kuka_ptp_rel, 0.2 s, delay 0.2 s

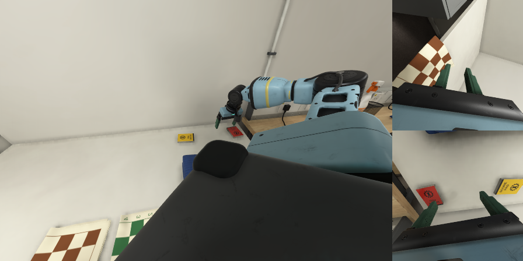R joints 64 106 -68 99 92 -58 34, 317 -671 983, 21 -13 -97, 61 79 3, 100. L joints 75 50 -96 144 -4 -96 3, 411 185 981, 87 3 -50, 50 -1 87, 34. Torso joints 486. Base. Head -55 38. Camera 104 -71 1421, 45 -65 -62, -82 -57 0

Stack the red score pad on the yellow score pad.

R: PTP_REL {A1 -0.47, A2 -1.45, A3 -1.83, A4 -5.66, A5 2.90, A6 1.02, A7 -4.69}
